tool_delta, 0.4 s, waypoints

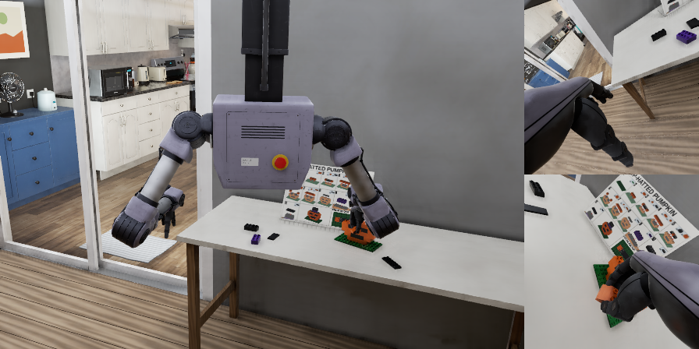R 419 821 1886, -1 100 -1, -15 1 99, 25, tips 15 26 124, 22 67 125, 5 67 125, -12 43 56, -28 40 51. L -349 781 1746, 0 100 0, 2 0 -100, 96, tips 15 12 123, 26 -105 124, 5 -106 125, -16 -106 122, -40 -102 103. Base. Camera 929, 1 30 95, 100 -2 0

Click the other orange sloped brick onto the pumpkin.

R498587465499500560485t504533487i498482494m500483493r500499500l500500500 L500500500500500500500 B500500500
